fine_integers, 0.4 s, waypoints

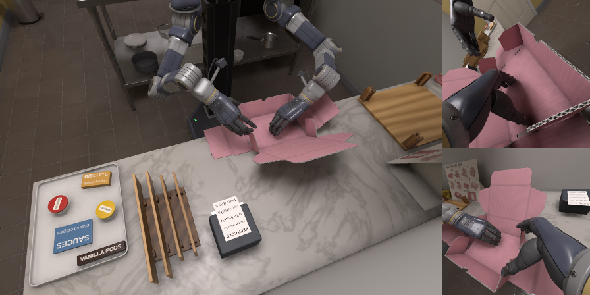R 539 -130 942, -11 71 -70, 99 11 -5, 96, tips 15 -12 123, 21 105 124, 4 106 125, -13 107 122, -28 104 102. L 559 45 835, 15 -2 -99, 2 100 -1, 92, tips 14 7 124, 20 -100 126, 4 -100 125, -13 -100 122, -28 -100 105. Base. Camera 1029 -407 1567, -52 20 -83, 33 94 3
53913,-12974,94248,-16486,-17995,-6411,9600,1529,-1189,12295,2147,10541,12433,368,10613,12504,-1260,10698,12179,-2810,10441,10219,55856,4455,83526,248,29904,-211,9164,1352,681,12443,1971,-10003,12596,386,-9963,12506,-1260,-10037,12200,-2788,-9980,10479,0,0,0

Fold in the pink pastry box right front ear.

58171,-12620,94541,-15357,-13181,-9863,9600,1500,-1182,12291,2154,10545,12428,364,10609,12501,-1256,10714,12175,-2801,10458,10227,55898,4613,81870,303,30034,33,7649,1536,-109,12617,2056,-9863,12611,448,-9792,12572,-1254,-9987,12190,-2772,-9983,10466,12,9,1
